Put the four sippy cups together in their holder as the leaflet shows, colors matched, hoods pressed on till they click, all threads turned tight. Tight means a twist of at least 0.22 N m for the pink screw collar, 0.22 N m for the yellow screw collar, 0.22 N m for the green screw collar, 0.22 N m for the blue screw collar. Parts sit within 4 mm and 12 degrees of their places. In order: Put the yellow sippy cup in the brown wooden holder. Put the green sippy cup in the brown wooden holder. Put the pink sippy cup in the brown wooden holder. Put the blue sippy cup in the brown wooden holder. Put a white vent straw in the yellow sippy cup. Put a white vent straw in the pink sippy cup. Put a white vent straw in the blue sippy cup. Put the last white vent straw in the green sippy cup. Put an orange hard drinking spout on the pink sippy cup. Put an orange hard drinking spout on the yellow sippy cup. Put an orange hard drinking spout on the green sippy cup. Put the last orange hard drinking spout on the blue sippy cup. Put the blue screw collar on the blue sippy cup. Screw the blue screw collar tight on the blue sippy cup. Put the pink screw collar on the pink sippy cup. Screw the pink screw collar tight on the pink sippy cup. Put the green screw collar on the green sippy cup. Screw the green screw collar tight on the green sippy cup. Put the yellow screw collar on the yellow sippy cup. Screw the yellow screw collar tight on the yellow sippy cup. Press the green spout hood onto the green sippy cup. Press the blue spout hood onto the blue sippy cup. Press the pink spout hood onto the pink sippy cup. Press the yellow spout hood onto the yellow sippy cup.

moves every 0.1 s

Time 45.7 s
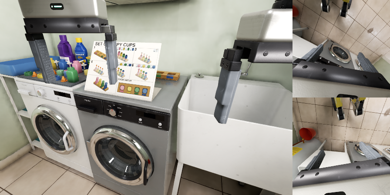C526 R542529290500600500400500505110e602487253 L470522311500600500400500505110e415480266 E503525

hold
R500498500 L500499500
R500494500e500495500 L500495500e500495500
R500489500e500488500 L500489500e500488500
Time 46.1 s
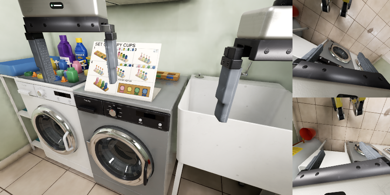C526 R542529290500600500400500505110e602488253 L470522311500600500400500505110e415481266 E503525

R500484500e500482500 L500483500e500482500
R500480500e500480500 L500479500e500480500
R500475500e499479500 L500475500e501479500
R500475500e499479500 L500475500e501479500
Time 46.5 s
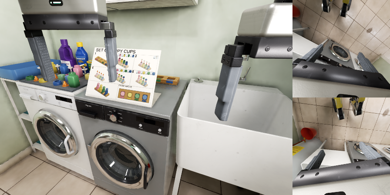C526 R542527290500600500400500505110e602488253 L470521311500600500400500505110e416481266 E503525

R500477500e499479500 L500477500e501479500
R500480500e500480500 L500480500e500480500
R500480500e500480500 L500481500e500480500
R500480500e500480500 L500480500e500480500
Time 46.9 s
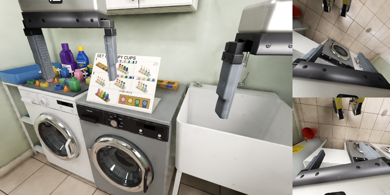C526 R542527290500600500400500505110e602488253 L470521311500600500400500505110e416481266 E503525

R500480500e500480500 L500480500e500480500
R500481500e500480500 L500481500e500480500
R500481500e500480500 L500480500e500480500
R500481500e500480500 L500480500e500480500
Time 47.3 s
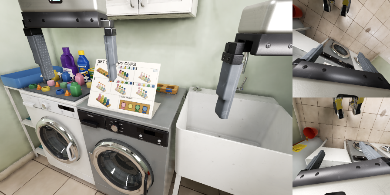C526 R542527290500600500400500505110e602488253 L470520311500600500400500505110e416481266 E503525

R500480500e500480500 L500480500e500480500
R500481500e500480500 L500481500e499480500
R500479500e500480500 L500480500e500480500
R500480500e500480500 L500480500e500480500
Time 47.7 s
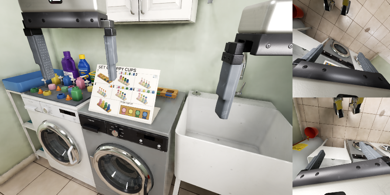C526 R542527290500600500400500505110e602487253 L470521311500600500400500505110e416480266 E503525

R500481500e500480500 L500481500e500480500
R500480500e500480500 L500480500e500480500
R500480500e500480500 L500480500e500480500
R500480500e500480500 L500480500e500480500
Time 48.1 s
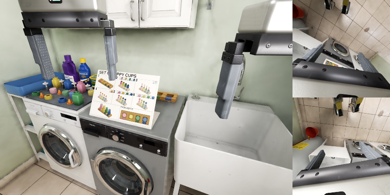C526 R542527290500600500400500505110e602488253 L470521311500600500400500505110e416481266 E503525

R500483500e501481501 L500483500e499480500
R500487500e502482501 L500487500e498481501
R500493500e501489500 L500493500e498489501
Le500497500
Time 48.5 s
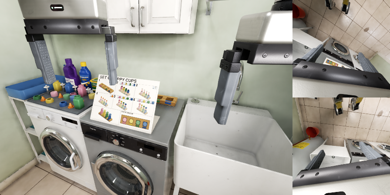C526 R542529290500600500400500505110e602487253 L470523311500600500400500505110e415480266 E503525

hold
hold
hold
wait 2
R501500501500501501500
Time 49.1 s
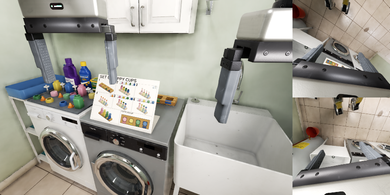C526 R542529290500600500400500505110e602487253 L470522311500600500400500505110e415480266 E503525

R502502501499502502500
R505504502498504504500e509510504
R507505503498507505500e514516506
R509506504497509507500e517521505
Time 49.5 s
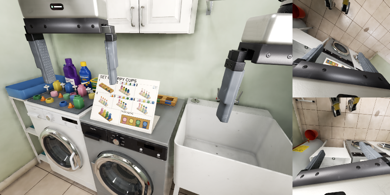C526 R544531291495600498401495511110e606491254 L470523311500600500400500505110e415480266 E503525

R512508504496511508500e519525503
R515510505496514509500e521530501
R518513506495516510500e523534499
R522515505494519510500e524537495
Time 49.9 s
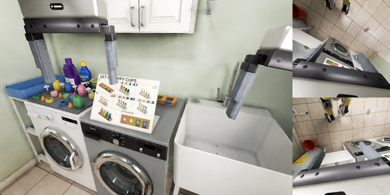C526 R550535293481598494406483531110e615504255 L470522311500600500400500505110e415480266 E503525

R526518505493522510500e524540490
R530521503491525509500e523541484
R534523501490528509500e521540477
R538525498490531507500e519539470
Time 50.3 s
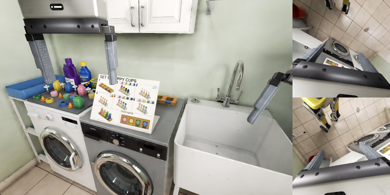C526 R562544294464593492428478565110e625521248 L470523311500600500400500505110e415480266 E503525

R542527494489533506500e516538464
R545529489487535504500e513533458
R548529484486536501500
R549528478486537499500
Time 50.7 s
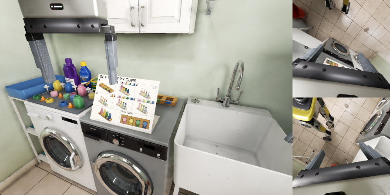C526 R582556290456590497472489595110e630535230 L470522311500600500400500505110e415480266 E503525

R549526472485538496500e499510447 Le500500500
R549523466485538494500e494502447
R548517462484537492500e491492448 Le500500500
R545511458485536490500e487486453
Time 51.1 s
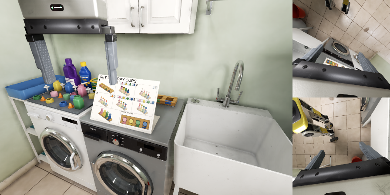C526 R603566276462592500528511595110e628536207 L470523311500600500400500505110e415480266 E503525

R542506456485534487500e484479457
R538500456486531486500e482475463
R533495458486529486500e481472469
R529490460488526485500e479470473
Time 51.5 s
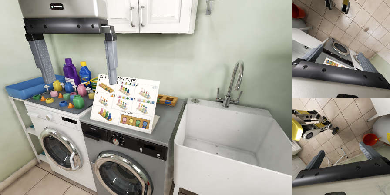C526 R618566259477597496567519572110e621526190 L470522311500600500400500505110e415480266 E503525

R525487463489523485500e479469479
R521485468490521486500e481471485
R516484473491517487500e483474490
R513485478492514488500e484476493
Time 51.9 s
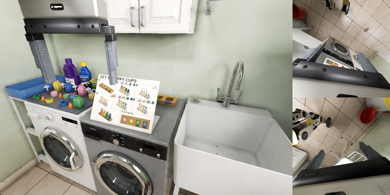C526 R629560243497599484592509539110e612514183 L470523311500600500400500505110e415480266 E503525

R509486482494511490500e487482495
R507489487496508493500e490486497
R504493492497505495500
R502496497
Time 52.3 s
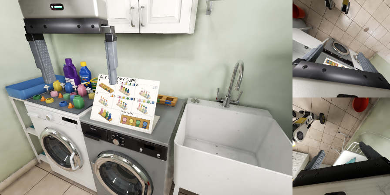C526 R632555237506597476596501526110e608507181 L470523311500600500400500505110e415480266 E503525

hold
R500500500500500500500
hold
hold
B501500502
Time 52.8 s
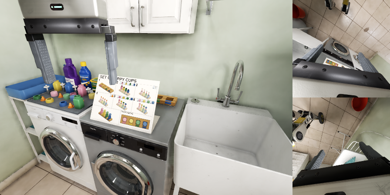C526 R632555237507597476597500526110e608507181 L470523311500600500400500505110e415480266 E503525

B505500508
B511500519
B517500530
B523501540
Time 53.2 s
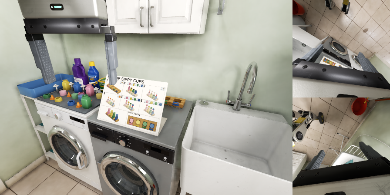C526 R632555237507597476597500526110e607507178 L470523311500600500400500505110e416480266 E503525

R500500502 L499500501 B529502548
B534502556
B537502564
B540502570
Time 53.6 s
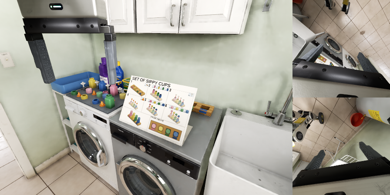C526 R632555237506597476597500526110e607507176 L470522311500600500400500505110e416480266 E503525

L499500500 B543503575
R499500501 B546503578
B547504581
B547504581
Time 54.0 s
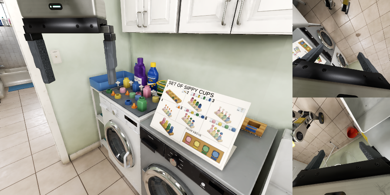C526 R632555237506597476597500526110e607507175 L470522311500600500400500505110e416480266 E503525

B546504580
B545503578
B543503574
B540502569
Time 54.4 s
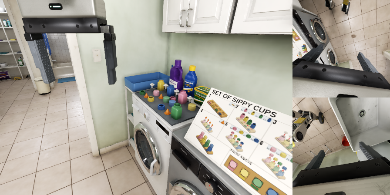C526 R632555237506597476597500526110e608507181 L470522311500600500400500505110e415480266 E503525

B536502563
B532502555
R500500498 B527501547
L500500499 B522501538
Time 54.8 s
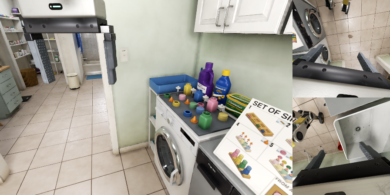C526 R632555237507597476597500526110e608507178 L470523311500600500400500505110e416480266 E503525

B516500528
L501500499 B510500517
R500500498
hold
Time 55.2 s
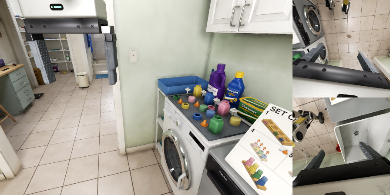C526 R632555237507597476597500526110e608507181 L470523311500600500400500505110e415480266 E503525

hold
hold
L500500501
hold
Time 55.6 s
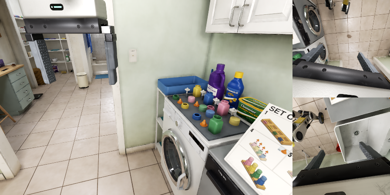C526 R632555237507597476597500526110e608507181 L470523312500600500400500505110e415480266 E503525

hold
hold
B503500501
B510500503
B518500506
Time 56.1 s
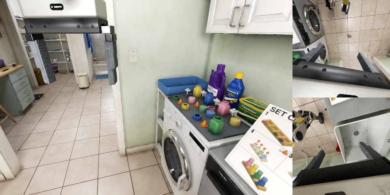C526 R632555237507597476597500526110e608507182 L470522312500600500400500505110e415480267 E503525

B525500508
B531500510
B537501513
B544501515
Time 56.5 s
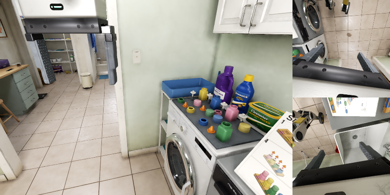C526 R632555237507597476597500526110e608507181 L470522312500600500400500505110e415480267 E503525

B550501517
B555501518
B559501520
B562501521
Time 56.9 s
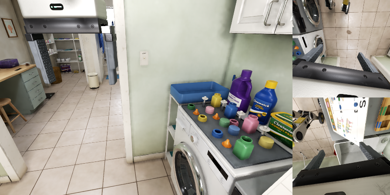C526 R632555237507597476597500526110e608507181 L470522312500600500400500505110e415480266 E503525

B566501522
R500500501 B569501523
B571502524
B572502524
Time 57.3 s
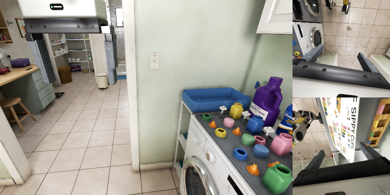C526 R632555237506597476597500526110e608507181 L470522312500600500400500505110e415480266 E503525

B573502524
B573501524
B572501524
B571501524
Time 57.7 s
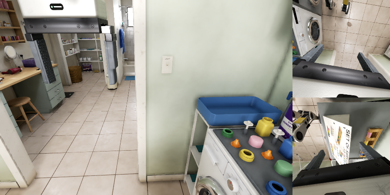C526 R632555237507597476597500526110e608507181 L470523311500600500400500505110e415480266 E503525

B569502523
B566502522
B562501521
B557501520
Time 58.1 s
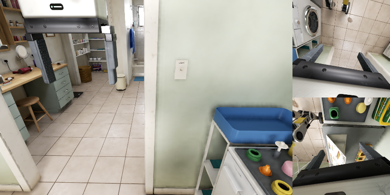C526 R632555237507597476597500526110e608507181 L470523311500600500400500505110e415480266 E503525

B552501518
B547501516
B542500514
R500500499 B536500512
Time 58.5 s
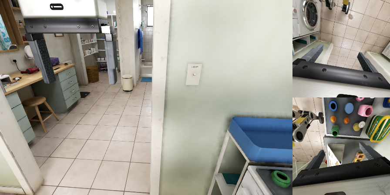C526 R632555237507597476597500526110e608507181 L470523311500600500400500505110e415480266 E503525

B529500509
B522500507
B515500505
B508500503
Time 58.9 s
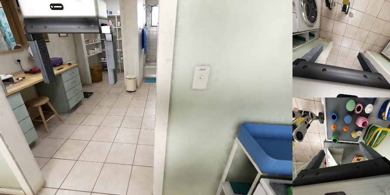C526 R632555237507597476597500526110e608507181 L470523311500600500400500505110e415480266 E503525

hold
hold
R500500499
hold
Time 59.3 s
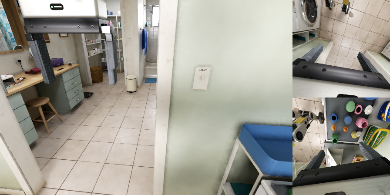C526 R632555237507597476597500526110e608507181 L470522312500600500400500505110e415480266 E503525

hold
hold
hold
E493501
E472504
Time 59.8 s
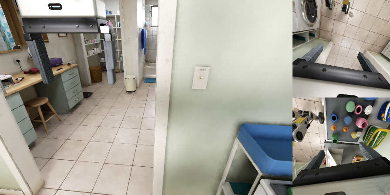C526 R632555239507597476596500528110e608507182 L469522311500600500400500504110e415480265 E502525

E441508
E408513
E380516
E361519
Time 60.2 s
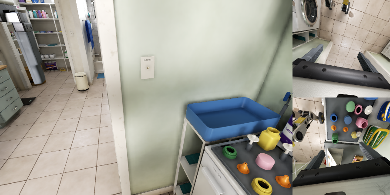C529 R616553288516597481578500562110e616506227 L438521293500600500406500465110e406479229 E480529

E353520
E358520
E376517
E404513
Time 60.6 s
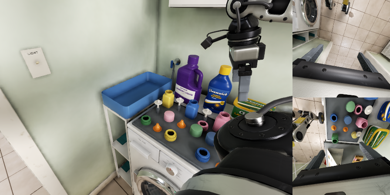C534 R562552343524597493530500595110e596504292 L411519247500600500442500419110e420477176 E446533

E439508
hold
hold
hold
